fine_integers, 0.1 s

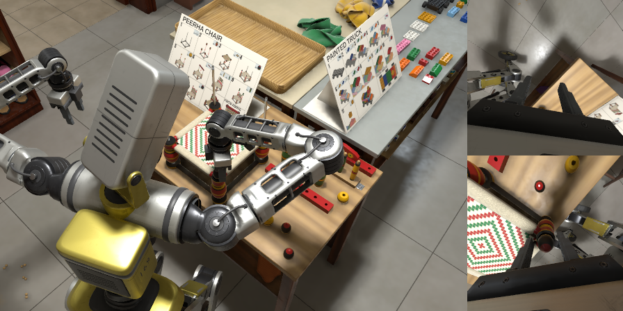R 330 -120 882, 0 1 -100, -89 -46 0, 48. L 349 379 942, 0 0 -100, 100 5 0, 54. Base. Camera -367 -395 1899, 59 20 -78, 32 -95 0
32980,-12020,88191,-26784,16317,38,4751,34937,37915,94224,21603,22767,-13,5408,0,0,0

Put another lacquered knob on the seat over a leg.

34441,-15946,87413,-28354,13427,47,4751,34935,37903,94226,21626,22751,-14,5408,-1,0,-2
